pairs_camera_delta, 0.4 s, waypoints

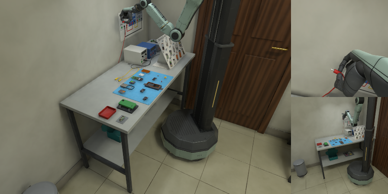R -180 -632 1666, -36 72 60, -69 -63 35, 0, tips 23 45 128, 26 68 130, 8 54 76, -14 52 67. Base. Camera 1668, -1 -81 -59

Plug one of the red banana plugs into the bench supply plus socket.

position x=-63 y=-9 z=-32 rotation rx=+3.4 ry=-19.6 rz=-9.7 thumb thumb_x=+3 thumb_y=+18 thumb_z=-10 index index_x=+1 index_y=-17 index_z=-10 middle middle_x=+0 middle_y=+0 middle_z=+0 ring ring_x=+0 ring_y=+0 ring_z=+0 | base forward=+0 left=+0 turn_left=+0.0
